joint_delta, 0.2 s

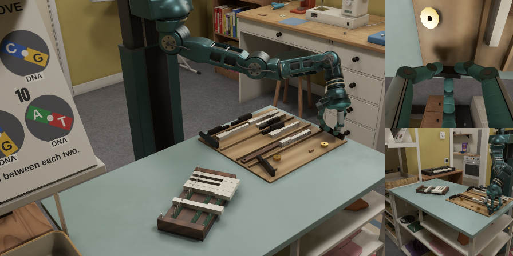R joints -31 70 35 -35 -84 -120, 652 270 41, 1 0 -100, -86 52 -1, 24, tips 0 -21 152, 17 10 152, -17 10 152. Torso joints 467. Base. Camera 1479 -984 836, -71 53 -47, 62 78 -6

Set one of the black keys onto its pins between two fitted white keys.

R501501496500503501501t500500500i500500500m500500500
